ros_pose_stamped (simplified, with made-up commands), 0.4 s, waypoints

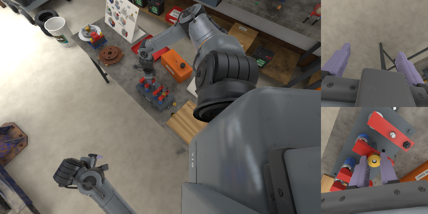R 287 -594 169, 0 -1 -100, 8 -100 1, 25. L 463 -8 302, 0 0 -100, 0 -100 0, 94. Base. Head -85 68. Camera 165 -57 1020, 3 -37 -93, -100 -9 0
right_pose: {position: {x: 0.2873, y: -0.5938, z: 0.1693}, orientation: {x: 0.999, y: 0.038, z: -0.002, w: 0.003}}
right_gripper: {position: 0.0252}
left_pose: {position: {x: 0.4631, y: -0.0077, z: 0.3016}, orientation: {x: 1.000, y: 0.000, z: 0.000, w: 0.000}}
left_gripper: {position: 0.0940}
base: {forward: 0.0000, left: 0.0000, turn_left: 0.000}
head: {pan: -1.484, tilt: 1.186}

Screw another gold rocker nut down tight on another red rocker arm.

right_pose: {position: {x: 0.2873, y: -0.5933, z: 0.1692}, orientation: {x: 0.946, y: -0.324, z: -0.003, w: 0.002}}
right_gripper: {position: 0.0002}
left_pose: {position: {x: 0.4631, y: -0.0075, z: 0.3016}, orientation: {x: 1.000, y: 0.000, z: 0.000, w: 0.000}}
